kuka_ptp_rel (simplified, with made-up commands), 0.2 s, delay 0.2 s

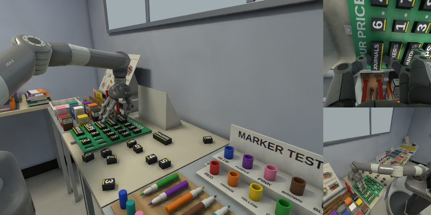R joints -59 70 -61 58 31 98 167, 637 419 896, -7 6 -100, -99 12 8, 29, tips 0 -29 176, 30 105 172, 0 24 178, -30 94 176. Torso joints 728. Base. Camera 152 -437 1253, 64 70 -32, 73 -68 -3

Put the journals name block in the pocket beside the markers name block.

PTP_REL {A1 0.20, A2 0.60, A3 -0.20, A4 -1.40, A5 -1.13, A6 1.09, A7 0.74}
GRIP(14.4)
